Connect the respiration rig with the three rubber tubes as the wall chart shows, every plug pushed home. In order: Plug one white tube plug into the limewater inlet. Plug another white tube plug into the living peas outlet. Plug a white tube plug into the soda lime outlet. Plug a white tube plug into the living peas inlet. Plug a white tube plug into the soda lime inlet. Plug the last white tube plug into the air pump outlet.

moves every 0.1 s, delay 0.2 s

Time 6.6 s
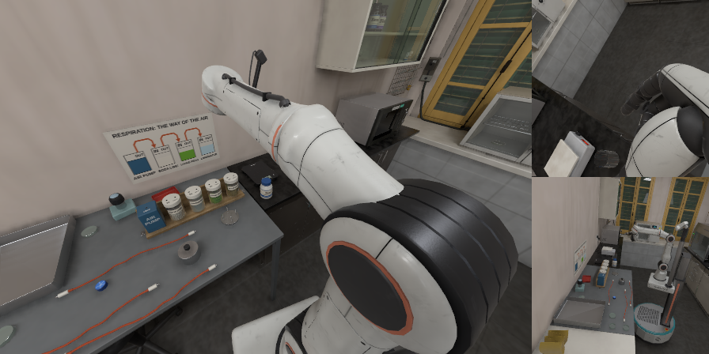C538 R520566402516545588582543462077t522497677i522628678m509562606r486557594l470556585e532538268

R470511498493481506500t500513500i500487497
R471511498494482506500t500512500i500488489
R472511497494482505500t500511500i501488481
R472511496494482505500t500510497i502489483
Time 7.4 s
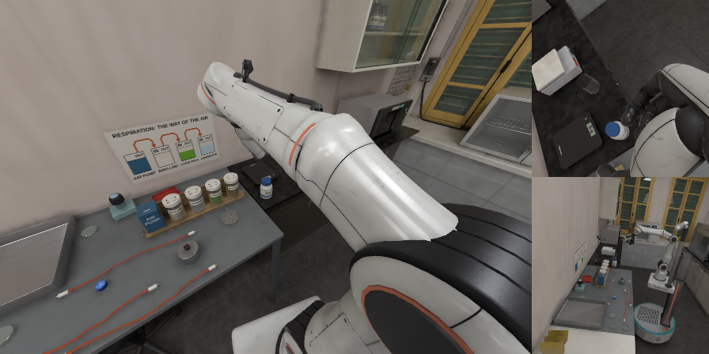C538 R493577400468558575586552496034t522525670i524597657m509562606r486557594l470556585e536538262

R471514493496481506500t501510495
R471514492496481506500t502510497
R470514491497481506500t500499502
R470514490497481506500t500500498i501494498m500500498r500500498l501500499
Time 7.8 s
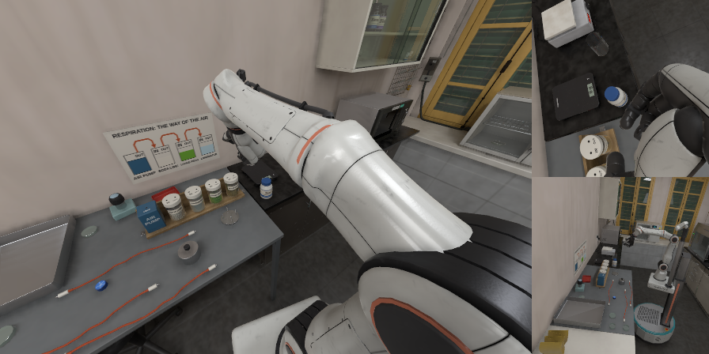C538 R477584396443559557579559517018t524539655i524592657m509562605r486557594l470556585e537538259

R471514488498481506500t500500499i500499500m500501500r500499500l501500500
R471515487499481506500i500498499m500500501r500500501
R470515486499481507500t501507498i501496498m500500498r500501498l500500498
R471516485499482507500t501503500i500501500m500500501r500501500l500500501
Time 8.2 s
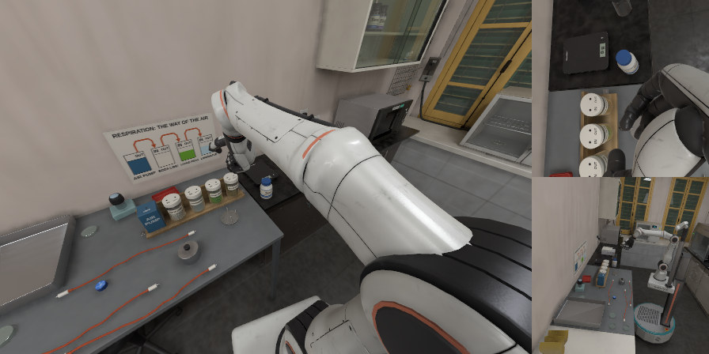C538 R462590390425555537566566536017t524539654i525590656m509562605r486557593l470556584e537538259

R470516483500482507500m500500501r500500501l500500501
R469516481501482507500
R469516479501482507500
R469516478502482507500
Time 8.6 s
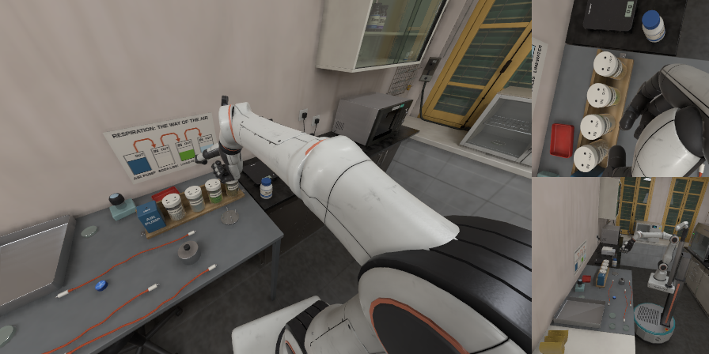C538 R449596383414548518550571549013t525542654i525591656m509562605r486557594l470556585e537538259

R468515476503482508500
R467516473504482508500
R466516471505483508500
R465516470505483508500
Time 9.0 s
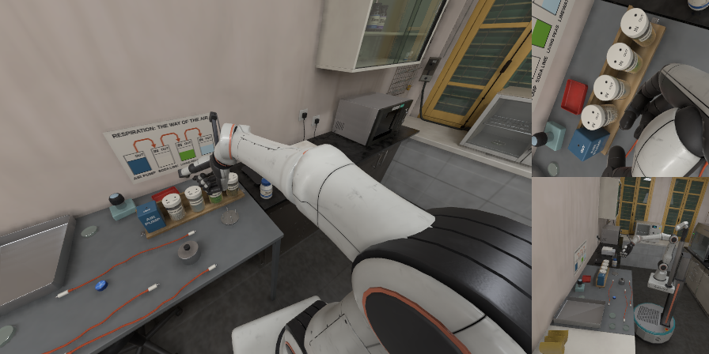C538 R432603370408538492525573564014t525542654i525591656m509562606r486557594l470556585e536538261

R464515468506484507500
R464515467507485506500
R464515466507486506500
R464515465507487505500
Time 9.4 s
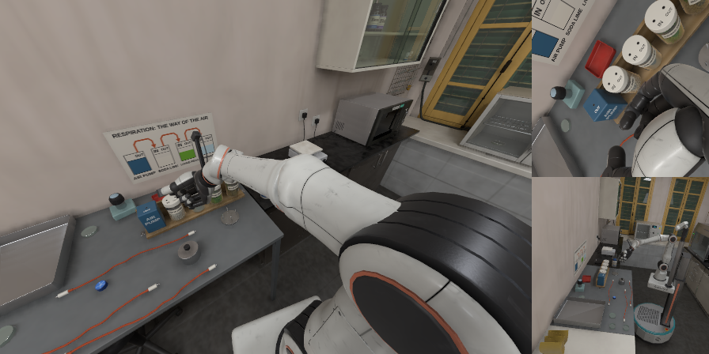C538 R416610356409531473501568574014t525542654i525591656m509562606r486557594l470556585e534538266

R464514465507488504500
R463514464508489503500
R464515464509490502500
R464514464509491502500
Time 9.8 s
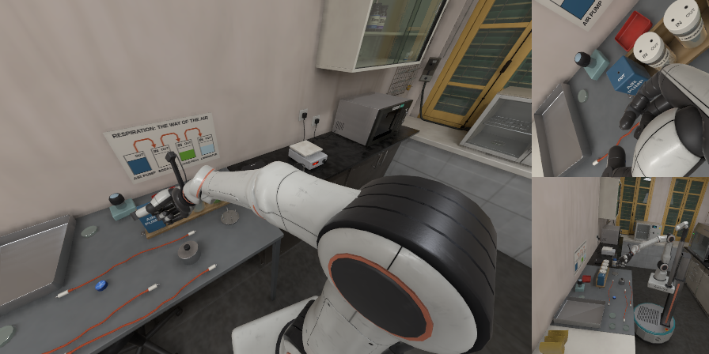C538 R401615342413529461485560579014t525542654i525591656m509562606r486557594l470556585e531538269

R464514465509491501500
R464515464510492499500
R464515464510493499500
R464514464510493498500
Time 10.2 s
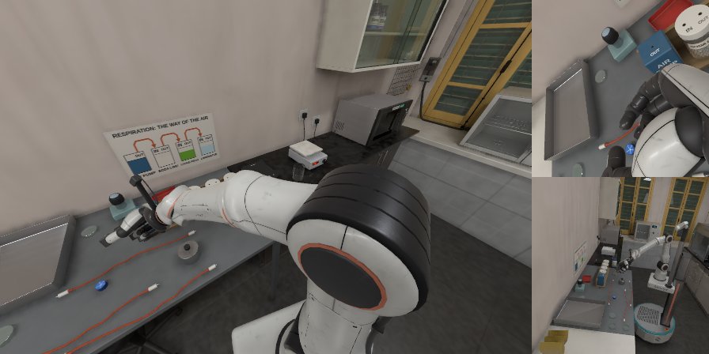C538 R385623326419535453472548583014t525542654i525591656m509562606r486557594l470556585e525538274

R463515464511494497500
R463515464511495497500
R463516464511495497500
R463515464512496497500
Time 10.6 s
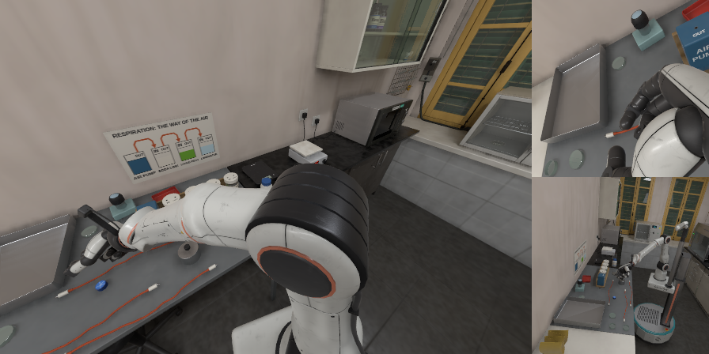C538 R369630311426546451465536587014t525542654i525591656m509562606r486557594l470556585e515540277

R463515464513496496500
R463516463513497496500
R463517464513497495500
R463517464513497495500
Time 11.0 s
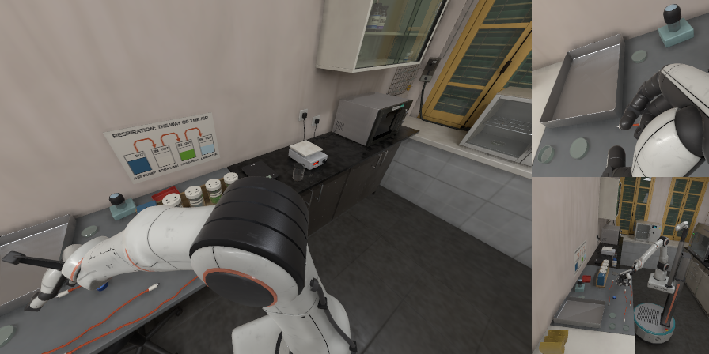C538 R353639296432559456461522589014t525542654i525591656m509562606r486557594l470556585e502543276

R464520465513498494500
R464523465514498493500
R466526466513496493500
R469529468511495493500
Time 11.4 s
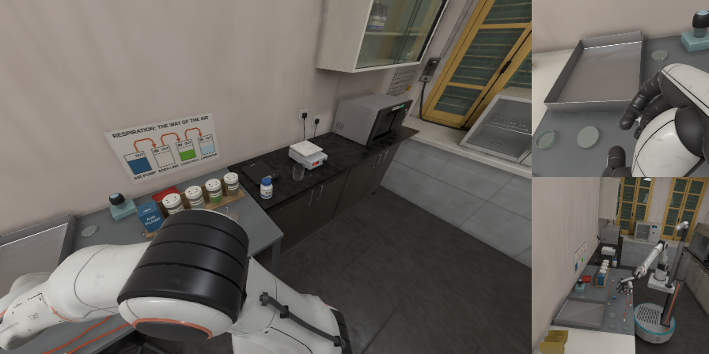C538 R336650279442575468458506590014t525542654i525591656m509562606r486557594l470556585e482553270

R472531472509494493500
R474532475507493494500
R478528480504492496500
R482522484502492497500
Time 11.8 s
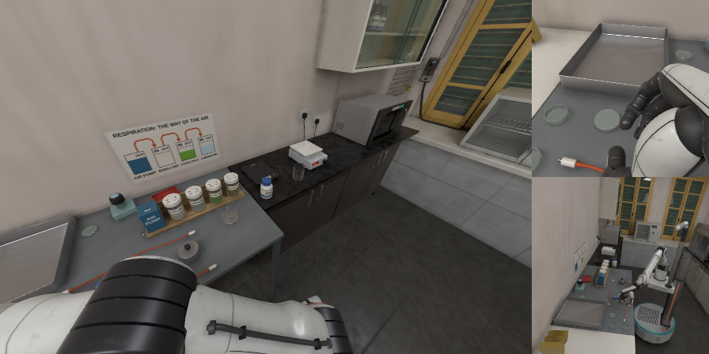C538 R324665267454585474450499586014t525542654i525591656m509562606r486557594l470556585e467566264

R486515489500493499500
R490510492499495500500
R495505497
R499501499500499501500
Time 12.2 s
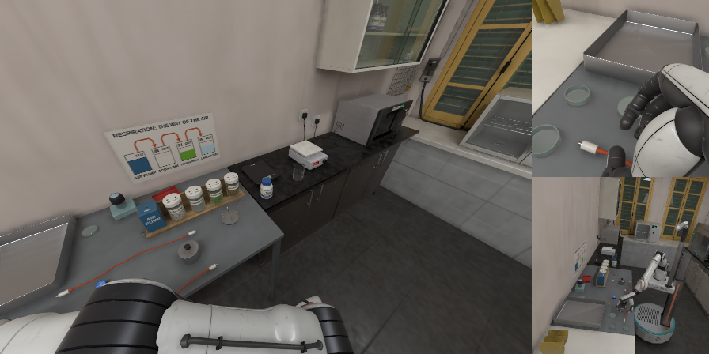C538 R318672262460587471442500581014t525542654i525591656m509562606r486557594l470556585e462573263

R501499501
hold
R500499500500501500500
R495504496501502499500
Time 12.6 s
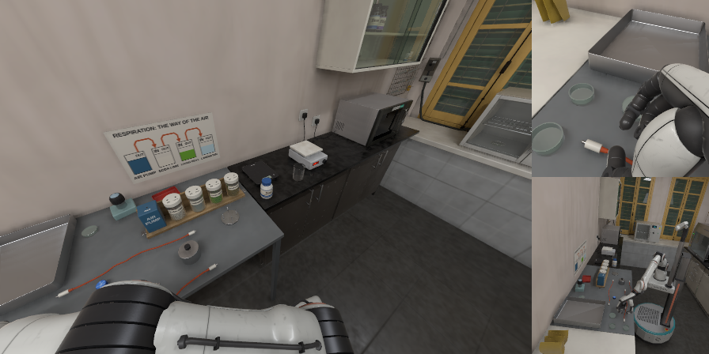C538 R317673261460587470440500580014t525542654i525591656m509562606r486557594l470556585e460575263

R488509491501504498500
R484512489502505498500
R484513489502505498500
R489514492501504499500
